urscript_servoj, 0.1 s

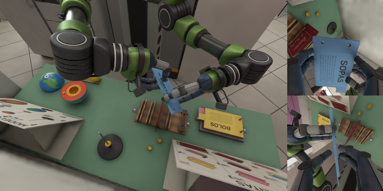R joints -42 42 54 74 -90 103, 420 331 315, -42 39 -82, 45 -69 -56, 16, tips 0 -17 145, 12 16 146, -12 16 147. L joints 59 1 96 93 -101 116, 424 388 263, 43 -68 -59, 63 -24 74, 98, tips 0 56 145, 12 -58 147, -12 -59 147. Torso joints 835. Base. Camera 684 419 653, -49 -26 -83, -45 89 -1
servoj([-0.7291, 0.7276, 0.9441, 1.2978, -1.5622, 1.7952]) # right
rq_move(223) # right
set_thumb([0.000, -0.017, 0.145]) # right
set_index([0.012, 0.016, 0.146]) # right
set_middle([-0.012, 0.016, 0.147]) # right
servoj([1.0311, 0.0176, 1.6669, 1.6170, -1.7665, 2.0217]) # left
rq_move(57) # left
set_thumb([0.000, 0.056, 0.145]) # left
set_index([0.012, -0.058, 0.147]) # left
set_middle([-0.012, -0.059, 0.147]) # left
set_torso([0.835])
set_base([0.000, 0.000, 0.0000])

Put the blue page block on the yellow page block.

servoj([-0.7117, 0.7507, 0.9407, 1.2997, -1.5840, 1.8095]) # right
rq_move(222) # right
servoj([1.0470, 0.0138, 1.6862, 1.5833, -1.7600, 2.0348]) # left
rq_move(87) # left
set_thumb([0.000, 0.030, 0.145]) # left
set_index([0.012, -0.034, 0.147]) # left
set_middle([-0.012, -0.036, 0.148]) # left
set_base([0.000, 0.000, -0.0001])
